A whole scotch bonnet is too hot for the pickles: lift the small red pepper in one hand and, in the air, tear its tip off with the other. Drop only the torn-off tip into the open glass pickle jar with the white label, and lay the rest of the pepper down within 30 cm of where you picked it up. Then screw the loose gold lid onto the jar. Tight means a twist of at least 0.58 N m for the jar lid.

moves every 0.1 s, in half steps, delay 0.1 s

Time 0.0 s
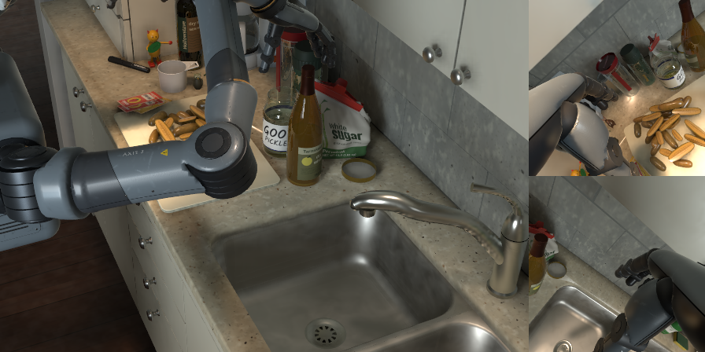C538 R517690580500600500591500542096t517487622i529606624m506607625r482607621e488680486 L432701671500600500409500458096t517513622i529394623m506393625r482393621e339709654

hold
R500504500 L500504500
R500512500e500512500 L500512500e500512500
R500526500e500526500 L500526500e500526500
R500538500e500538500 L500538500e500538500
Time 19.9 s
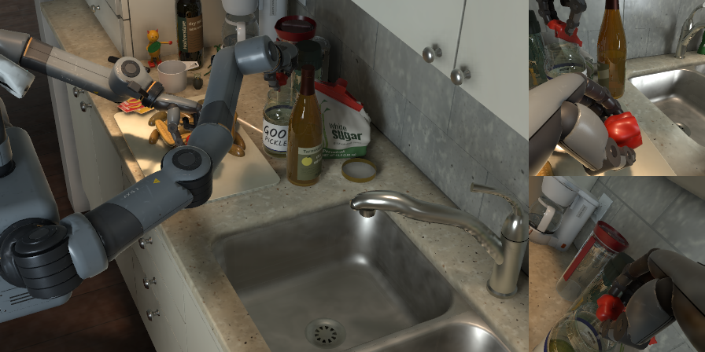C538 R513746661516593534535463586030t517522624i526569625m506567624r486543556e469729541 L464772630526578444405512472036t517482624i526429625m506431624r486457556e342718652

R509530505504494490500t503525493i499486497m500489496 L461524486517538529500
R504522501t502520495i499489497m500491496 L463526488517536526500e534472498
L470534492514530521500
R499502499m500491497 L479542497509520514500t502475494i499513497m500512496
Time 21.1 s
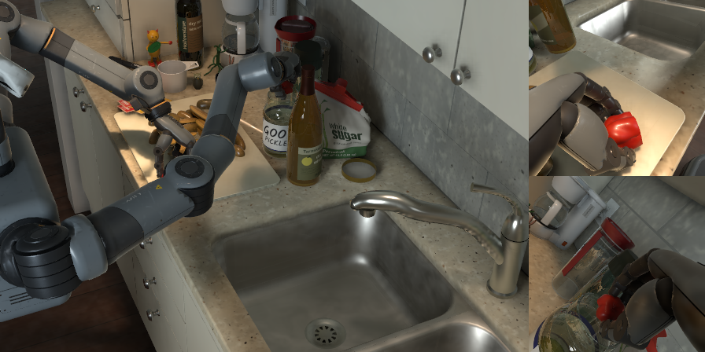C538 R515752663523590537527458587030t517522623i526569625m506567624r486543556e470733540 L452790626483588456401486510036t517483624i526429625m506431623r486457556e357708652

Rt501515497i499491498m500493497 Lt502478496i499511498m500510497
Rt500505499i500497499m500498499 Lt501492499i500503499m500503499
Rt500499500i500501500m500501500 Lt500501500i500499500m500499500
Rt500499500i500501500m500501500 Lt500501500i500499500
Rt500499500i500502500m500502500 Lt500501500i500498500m500498500
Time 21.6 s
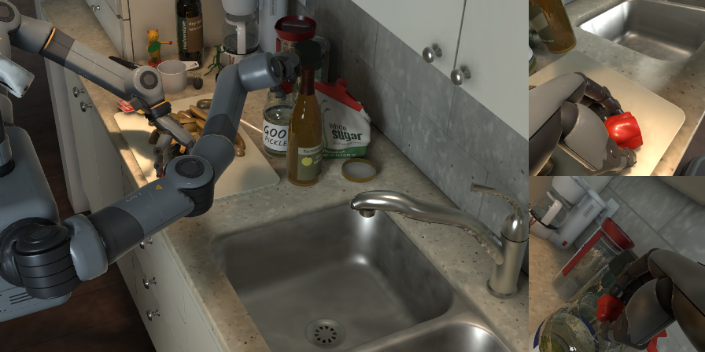C538 R515752663523590537527458587033t517520624i526570625m506568624r486543556e470733540 L452790626483588456401486510039t517484624i526428625m506431623r486457556e357708652

Rt500499500i500502500m500502500 Lt500501500i500497500m500497501
Rt500495500i501505500m500507500r500499502 Lt500504500i501493500m500491501r500501502
Rt500491500i501510500m500512500r500499505 Lt500509499i501489500m500482501r500501505
Rt500493500r500499505 Lt500512499i501487500m500476501r500501505
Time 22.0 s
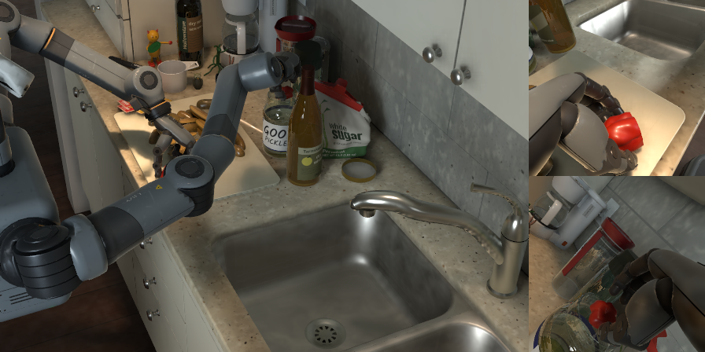C538 R515752663523590537527458587038t517518624i526574625m506572625r487542557e470733540 L451791626483588456401486510044t517488624i526424625m506430623r486457557e356708652

Rr500499506 Lt500506500m500475501r500501505
Rr500499505 Lm500478501r500501505
Rr500499504 Lt500499500m500482501r500501505
hold
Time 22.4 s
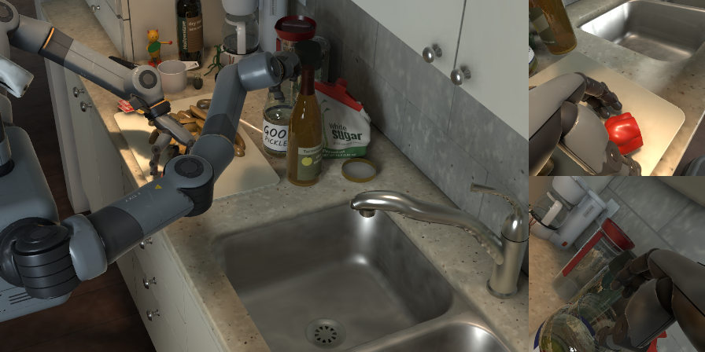C538 R515752663523590537527458587053t517513624i527582625m506582625r487540564e469733540 L451790626484588456401487510070t517497623i527411625m506411622r487459563e356708652

Lt500499500m500489502
Rt499498500
Rt499497500 Lm500491502
Lm500492502
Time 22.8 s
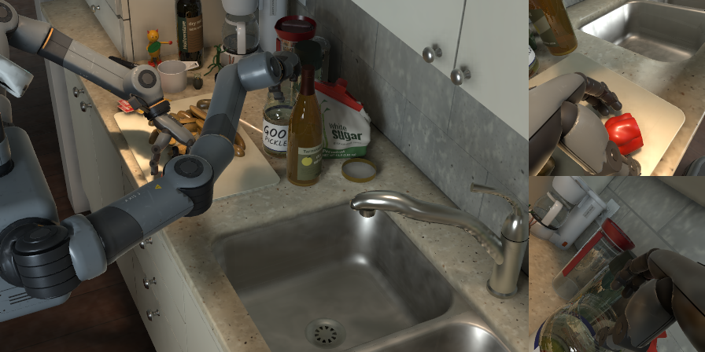C538 R515752663523590537527458587053t517513624i527582625m506582625r487540566e469733540 L451789626484588456401487510070t517496623i527411625m506407623r487460567e356709652

hold
Lm500493502
Lm500493502
R503498500t500505500i499494500m500494500 L500504500t500506500i501494500m500487501
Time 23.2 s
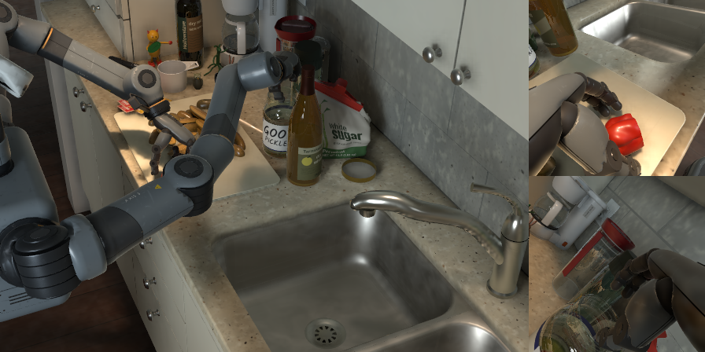C538 R515752663523590537527458587053t517512624i527582625m506582625r487540566e469733540 L452789626485588456401488510070t517496623i527411625m506408624r487460567e355709652

R503486497t500511500i499489500m500489500 L502492504t500512500i501489500m500479499
R496474483500502500500t500512500i499488500m500488500e521488476 L505470512500500500500t500513499i501487499m500475497
R485466460500504500500t500507500i500496500m500496500e545492444 L507442519500500494500m500487497
R471468434500506500500t501506499i500496499m500497499e559502419 L503436524499502483500m500504500
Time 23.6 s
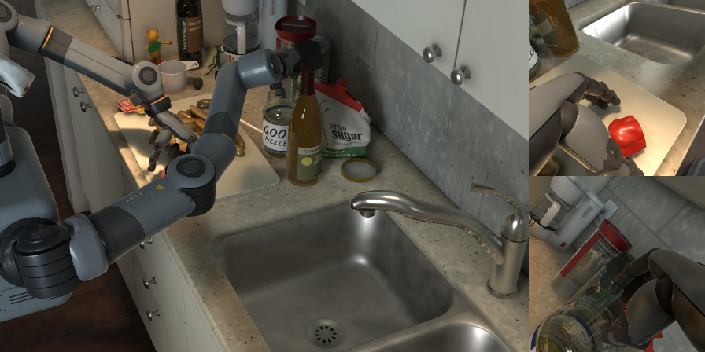C538 R515750661523590536527458587034t517521624i526572625m506572625r487540566e471732538 L452787628484588456401488510096t517507623i528400625m506388624r487460567e354709652

R462476414500508500500t501500500i500497500m500498500e560512406 L498448523496504469500i500499500m500511501
R458486403500508500500t500500499i500499500m500499500e552514404 L496466523494504459500
R457492402499508501500t501511498i500495499m500495499r500500499e543512404 L496478523495504452500
R467496403497508503500t500501500i500498500m500498500r500500501 L496484523495504449500
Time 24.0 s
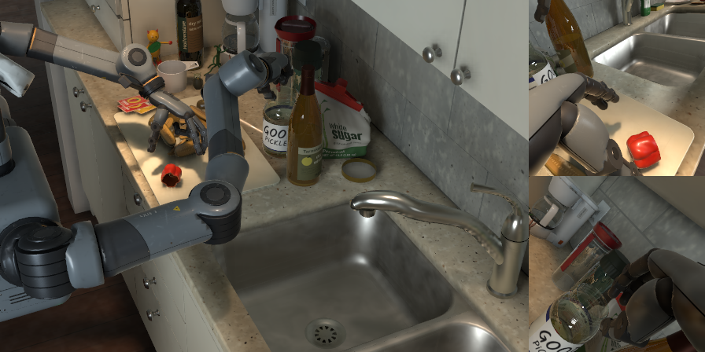C538 R508744644526590536532457585028t517524623i525569625m506569624r487540566e483734519 L453776633502589454401508512096t517510623i529396624m506394624r487460567e343717653

R485498406497506503500t500502500i500498500m500498500r500501500 L496482523493504448500e450578493
R515500414496504504500t500509498i500494499m500494499r500501498 L499482526495504449500e461578492
R548508422495504509500t500501500i500499500m500499500r500500501 L504482525497500452500
R573512428495502509500t499496502i500502501m500502501r500499501 L521474527500494455500
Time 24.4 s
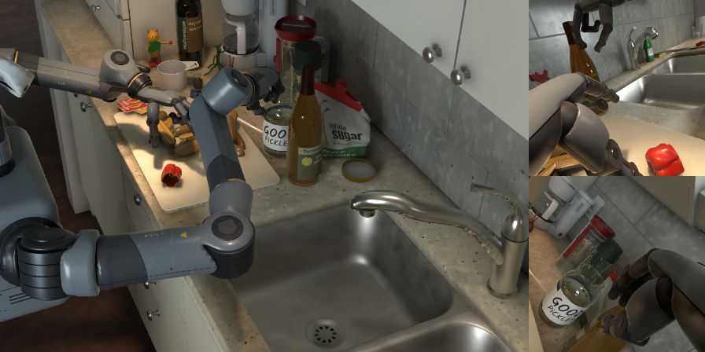C538 R505743625526590534536458583017t517531622i525564624m506565624r487541566e489736501 L453771638533580450412545514096t517510623i529396624m506395624r487460567e332734651

R583516429496502510500t499493502 L543466530506484460500
R584516433496502510500 L561458534512474465500
R583518440496502510500 L574452534517466469500
R575526465496504507500 L582452534520460475500
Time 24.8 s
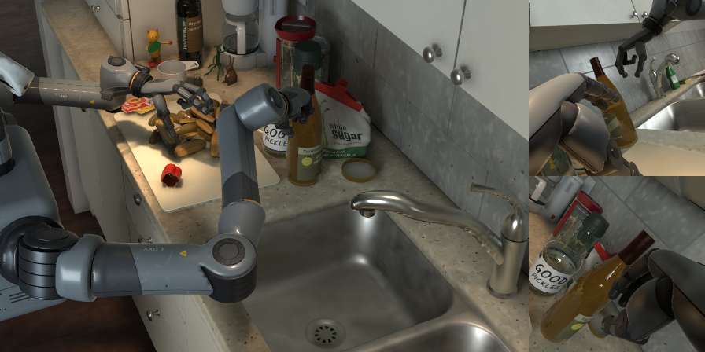C538 R521747610521593531540463584022t517527624i525566625m506566625r487540567e490737488 L462764645560568459428569508096t517510623i529396624m506395624r487460567e332750651

R566540498497506506500 L584454532523458483500
R561556531499508504500 L582464523525460493500
R558568552497508503500 L580476507529464504500
R550564555497508503500e494514573 L568484494526472513500
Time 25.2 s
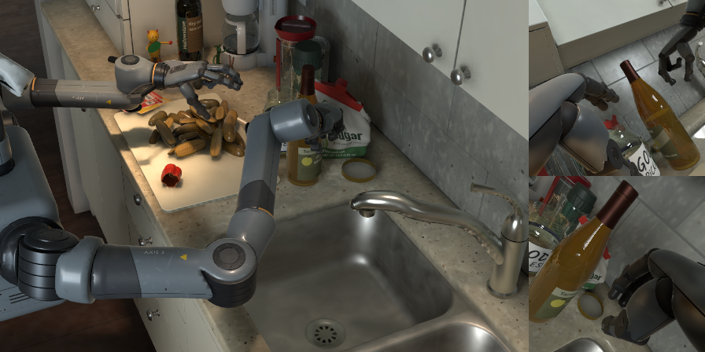C538 R536755608517594528546467583023t516527624i525566625m506567625r487540567e489739490 L481755652576564489436576501096t517510623i529396624m506395624r487460567e342754655

R536550546499508501500e492508560 L546492490519482517500
R527538535500508500500e490506550 L531496490515490519500e541414508
R524534533500506500500 L525496493514492521500e539436505
R526534534500506500500 L527496503508496524500
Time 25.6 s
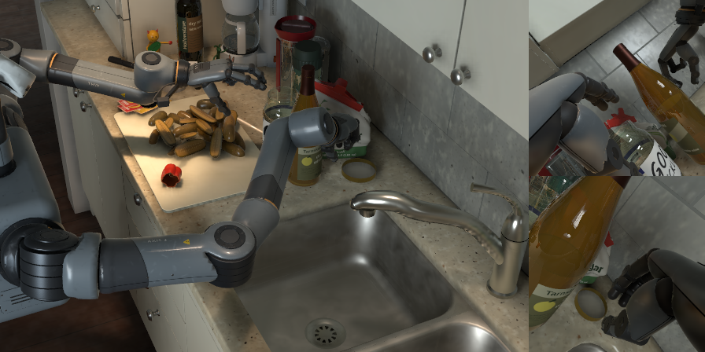C538 R545767617516595525551470581023t516527624i525566625m506567625r487540567e488742504 L492753651568572509427568503096t517510623i529396624m506395624r487460567e353735659

R529538534500506500500 L529494513503502527500
R530536535500506500500 L531490520501506528500
R526532531 L532488518501506528500e548466500
R517522520500502500500 L532488518500508530500
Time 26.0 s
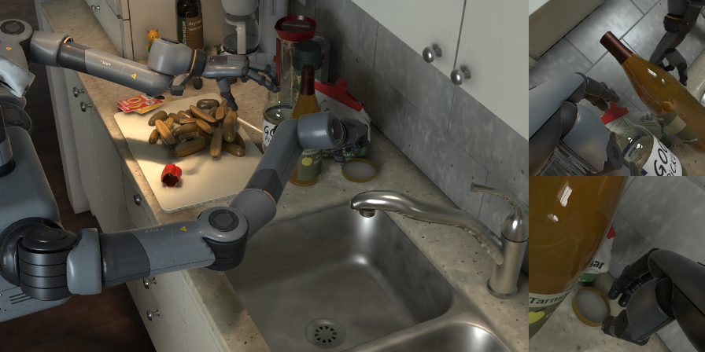C538 R551775625516596525554471579023t516527624i525566625m506567625r487540567e484743516 L498752653554583511416554506096t517510623i529396624m506395624r487460567e363724660

R512514514499502499500 L534488519497510533500
R509508508 L541484523496512537500
R503504506500502500500 L550482529495514541500
L554482527495516544500
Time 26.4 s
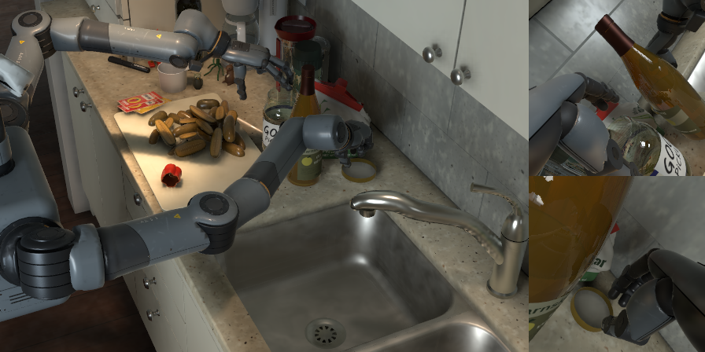C538 R554778628517596524555471578023t516527624i525566625m506567625r487540567e480742525 L505750658533594507406532512096t517510623i529396624m506395624r487460567e377719659

L551490524494514543500
L539498519496510534500
R499500499 L522506512500506521500
L507508507500502508500
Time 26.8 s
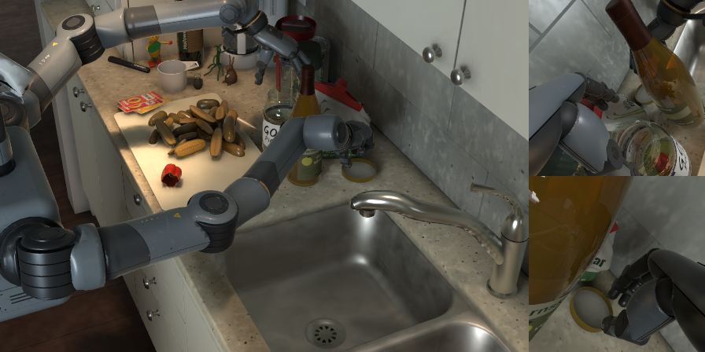C538 R554778628517596524556471578023t516527624i525566625m506567625r487540567e480742525 L515749662504600500402504521096t517510623i529396624m506395624r487460567e404718652

R497498500 L500504506
hold
hold
hold
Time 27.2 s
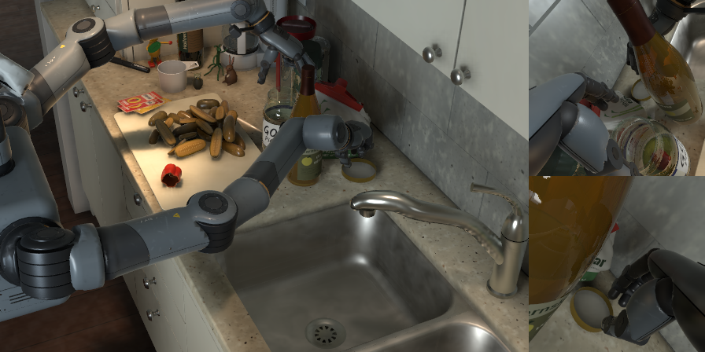C538 R554778628517596524556471578023t516527624i525566625m506567625r487540567e480743525 L516750663500600500403500522096t517510623i529396624m506395624r487460567e408718649

L500500500
hold
R499498499
hold
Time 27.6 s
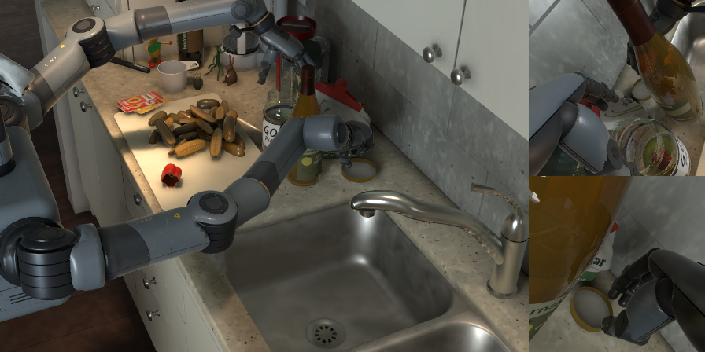C538 R554778628517596524556471578023t516527624i525566625m506567625r487540567e480742525 L516750663500600500403500522096t517510623i529396624m506395624r487460567e408718649

hold
hold
hold
hold
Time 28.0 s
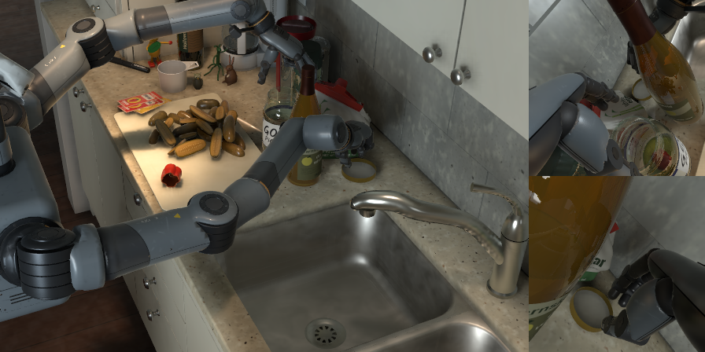C538 R554778628517596524556471578023t516527624i525566625m506567625r487540567e480743525 L516750663500600500403500522096t517510623i529396624m506395624r487460567e408718650

hold
hold
hold
hold
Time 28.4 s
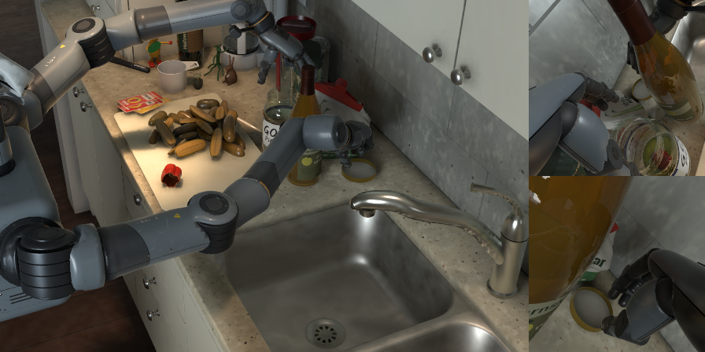C538 R554778628517596524556471578023t516527624i525566625m506567625r487540567e480743525 L516750663500600500403500522096t517510623i529396624m506395624r487460567e408718650

hold
hold
hold
hold
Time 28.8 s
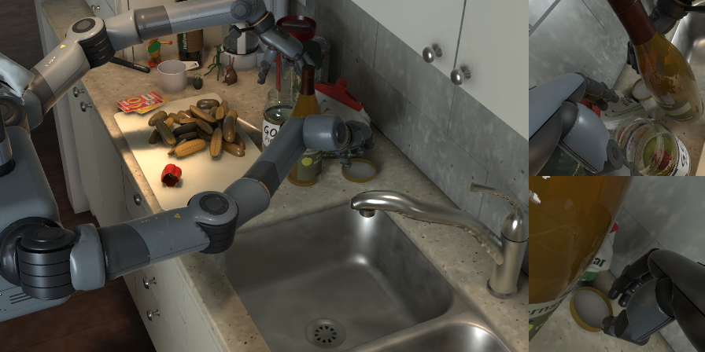C538 R554778628517596524556471578023t516527624i525566625m506567625r487540567e480743525 L516750663500600500403500522096t517510623i529396624m506395624r487460567e408718650

hold
hold
hold
hold
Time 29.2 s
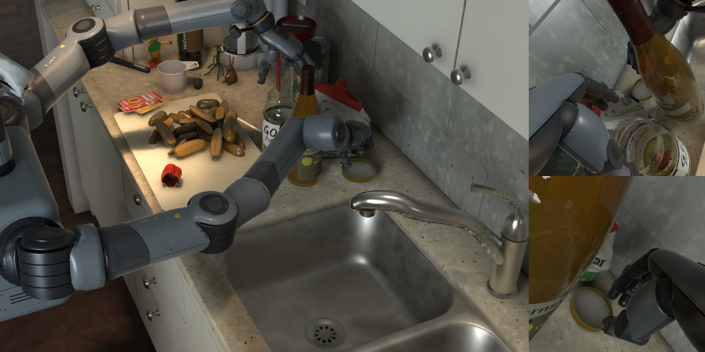C538 R554778628517596524556471578023t516527624i525566625m506567625r487540567e480743525 L516750663500600500403500522096t517510623i529396624m506395624r487460567e408718650

hold
hold
hold
hold
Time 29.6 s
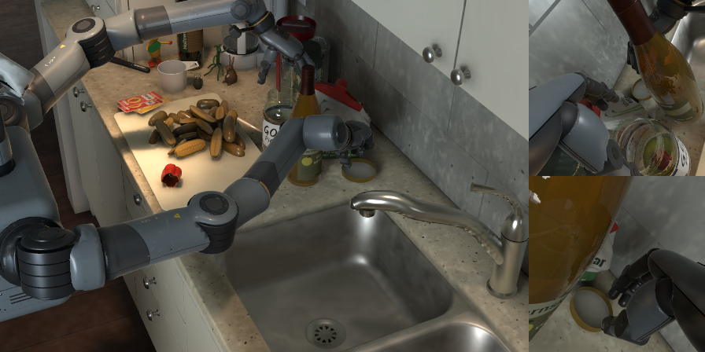C538 R554778628517596524556471578023t516527624i525566625m506567625r487540567e480743525 L516750663500600500403500522096t517510623i529396624m506395624r487460567e408718650

hold
hold
hold
hold
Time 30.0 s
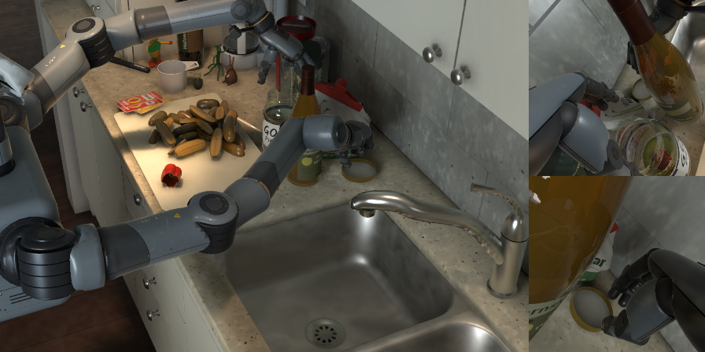C538 R554778628517596524556471578023t516527624i525566625m506567625r487540567e480743525 L516750663500600500403500522096t517510623i529396624m506395624r487460567e408718650

hold
hold
hold
hold
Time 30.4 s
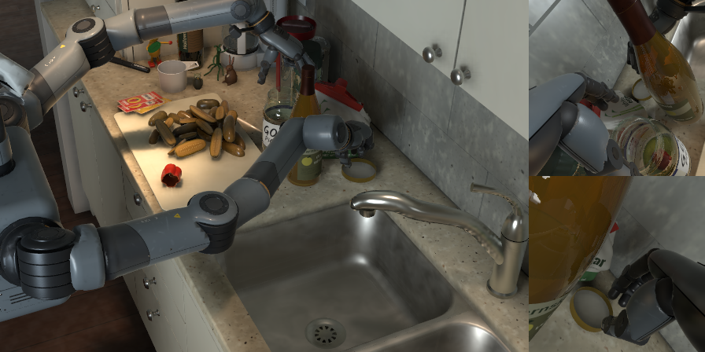C538 R554778628517596524556471578023t516527624i525566625m506567625r487540567e480743525 L516750663500600500403500522096t517510623i529396624m506395624r487460567e408718650

hold
hold
hold
hold
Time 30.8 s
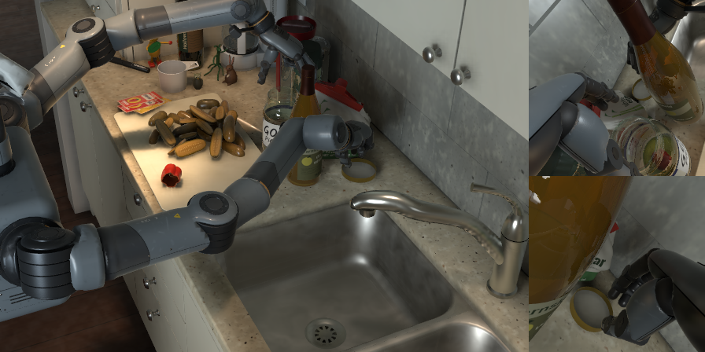C538 R554778628517596524556471578023t516527624i525566625m506567625r487540567e480743525 L516750663500600500403500522096t517510623i529396624m506395624r487460567e408718650

hold
hold
hold
hold
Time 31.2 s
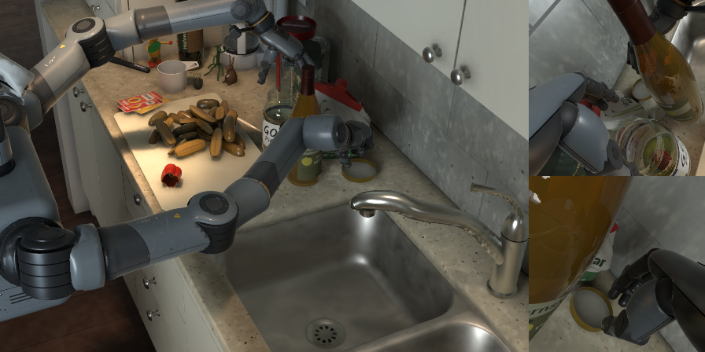C538 R554778628517596524556471578023t516527624i525566625m506567625r487540567e480743525 L516750663500600500403500522096t517510623i529396624m506395624r487460567e408718650

hold
hold
hold
hold
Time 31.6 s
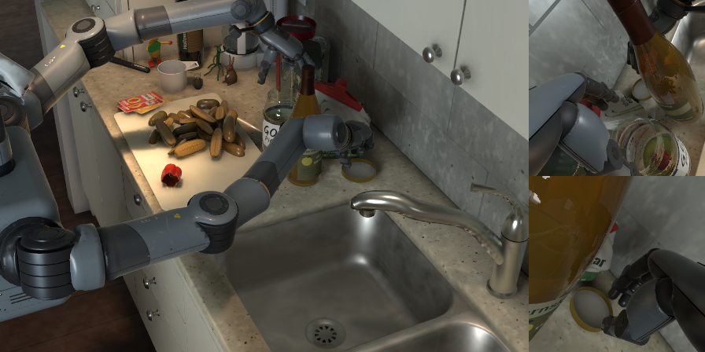C538 R554778628517596524556471578023t516527624i525566625m506567625r487540567e480743525 L516750663500600500403500522096t517510623i529396624m506395624r487460567e408718650

hold
hold
hold
hold
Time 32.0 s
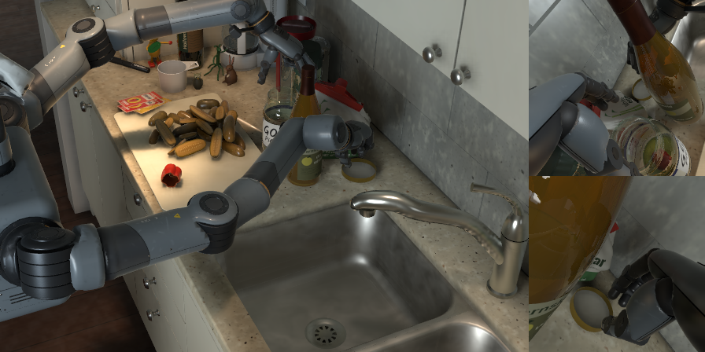C538 R554778628517596524556471578023t516527624i525566625m506567625r487540567e480743525 L516750663500600500403500522096t517510623i529396624m506395624r487460567e408718650

hold
hold
hold
hold
